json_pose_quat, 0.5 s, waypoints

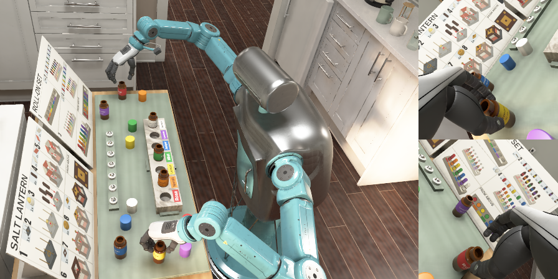R 585 -386 111, 6 2 -100, 94 34 7, 50, tips 15 14 124, 22 79 125, 4 80 125. L 531 347 71, 7 -3 -100, -94 35 -7, 29, tips 15 -22 125, 21 -67 126, 4 -67 126. Base. Camera 641 880 996, -25 -69 -68, -97 22 13
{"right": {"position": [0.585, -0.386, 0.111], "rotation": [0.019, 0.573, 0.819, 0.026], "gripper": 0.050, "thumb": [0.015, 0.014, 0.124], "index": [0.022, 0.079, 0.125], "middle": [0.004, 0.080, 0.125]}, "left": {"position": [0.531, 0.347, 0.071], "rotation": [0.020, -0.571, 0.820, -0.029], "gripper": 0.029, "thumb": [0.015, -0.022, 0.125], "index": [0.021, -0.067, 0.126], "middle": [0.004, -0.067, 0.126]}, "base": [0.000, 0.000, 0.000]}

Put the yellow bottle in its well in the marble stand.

{"left": {"position": [0.531, 0.347, 0.073], "gripper": 0.012, "thumb": [0.016, -0.041, 0.120], "index": [0.021, -0.054, 0.122], "middle": [0.004, -0.061, 0.123]}}
